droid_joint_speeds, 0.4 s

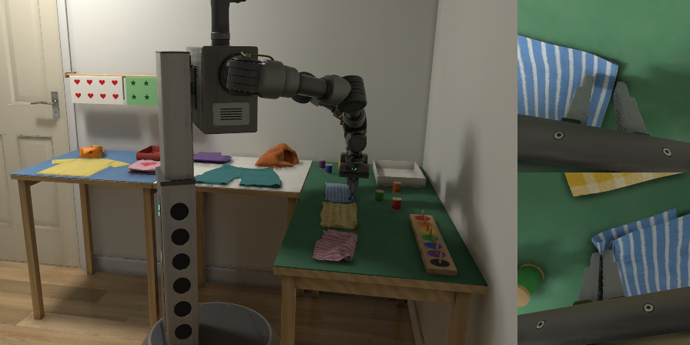R joints 83 -5 -123 62 -58 8 98, 558 -31 784, 0 0 -100, -90 44 0, 2. L joints 82 -2 -130 41 -55 22 27, 641 136 784, 0 0 -100, 90 -44 0, 26. Torso joints 764. Base. Camera -292 -1661 1332, 27 93 -25, 96 -28 1

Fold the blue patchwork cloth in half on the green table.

[0.01, -0.01, -0.03, -0.15, 0.00, 0.10, -0.11, 0.66, -0.11, -0.24, -0.24, -0.58, -0.02, 0.39, -0.15, 0.64, 0.000, 0.000, 0.000, 0.000]
